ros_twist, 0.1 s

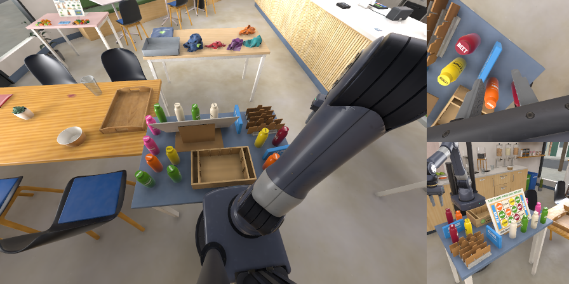R 362 -333 1129, 0 0 -100, -61 -79 0, 43. Base. Head -6 57. Camera 10 145 1602, 54 -6 -84, -11 -99 0

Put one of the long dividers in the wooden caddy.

twist: {linear: {x: 0.200, y: 0.050, z: -0.078}, angular: {x: 0.00, y: 0.00, z: -0.98}}
gripper: {position: 0.024}
cmd_vel: {linear: {x: 0.000, y: 0.000}, angular: {z: 0.00}}
head: {pan: 0.00, tilt: 0.00}
